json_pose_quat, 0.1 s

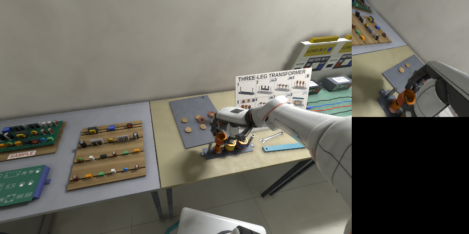R 478 68 132, 2 1 -100, 72 69 2, 38, tips 21 35 176, 33 94 178, 9 93 177, -15 61 79, -31 59 72. Base. Camera 18 174 711, 67 15 -73, 22 -98 0
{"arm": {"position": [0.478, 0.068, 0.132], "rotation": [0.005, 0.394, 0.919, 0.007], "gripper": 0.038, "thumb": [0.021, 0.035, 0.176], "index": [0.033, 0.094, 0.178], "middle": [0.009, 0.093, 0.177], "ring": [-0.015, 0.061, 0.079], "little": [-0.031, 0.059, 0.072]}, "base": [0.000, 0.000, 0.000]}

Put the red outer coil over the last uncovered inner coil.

{"arm": {"position": [0.475, 0.065, 0.131], "rotation": [-0.001, 0.391, 0.920, -0.001], "gripper": 0.023, "thumb": [0.021, 0.051, 0.172], "index": [0.032, 0.086, 0.175], "middle": [0.009, 0.086, 0.175], "ring": [-0.014, 0.061, 0.080], "little": [-0.030, 0.059, 0.072]}}
